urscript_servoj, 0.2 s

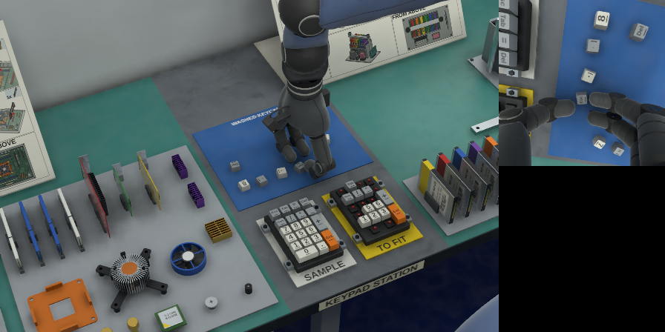R joints 101 14 -110 93 -72 9 155, 770 49 865, 0 0 -100, 97 24 0, 18, tips 0 -21 159, 15 19 160, -15 19 160. Torso joints 655. Camera -237 438 1964, 67 -19 -72, -31 -95 -3
servoj([1.7564, 0.2366, -1.9213, 1.6299, -1.2584, 0.1543, 2.7132])
rq_move(225)
set_thumb([0.000, -0.021, 0.159])
set_index([0.015, 0.019, 0.160])
set_middle([-0.015, 0.019, 0.160])
set_torso([0.655])

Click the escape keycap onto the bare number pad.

servoj([1.7517, 0.2364, -1.9265, 1.6300, -1.2509, 0.1484, 2.7139])
set_middle([-0.015, 0.019, 0.161])
